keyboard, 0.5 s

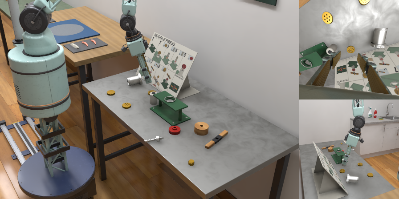R -18 908 1842, 30 95 0, -6 2 100, 74. Camera 1030, 0 50 87, 100 1 0

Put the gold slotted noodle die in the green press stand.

> d4 f3 w6 l1
